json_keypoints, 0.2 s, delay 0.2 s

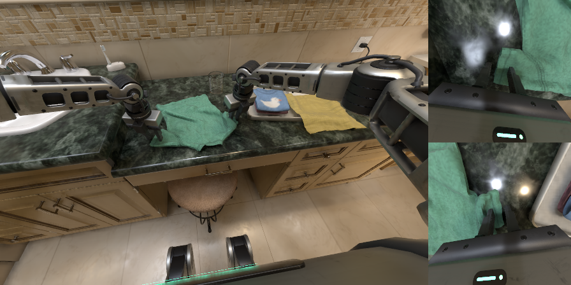R 591 -164 16, 20 7 -98, 31 -95 0, 24. L 519 161 15, 9 -2 -100, -26 -96 0, 36. Base. Head -8 50. Camera 115 -11 431, 64 -9 -77, -14 -99 0
{"right": {"points": [567.2, -172.0, 133.1, 584.1, -143.3, 15.7, 597.8, -184.7, 15.7]}, "left": {"points": [509.0, 163.8, 134.4, 511.9, 134.4, 14.8, 526.6, 188.3, 15.0]}, "base": [0.0, 0.0, 0.000], "head": [-0.139, 0.873]}

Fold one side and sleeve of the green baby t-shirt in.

{"right": {"points": [567.6, -172.0, 130.2, 584.2, -143.9, 12.7, 597.7, -185.3, 12.8]}, "left": {"points": [509.2, 163.9, 132.3, 513.0, 138.4, 12.6, 525.8, 185.5, 12.9]}, "base": [0.0, -0.1, 0.000], "head": [-0.140, 0.875]}
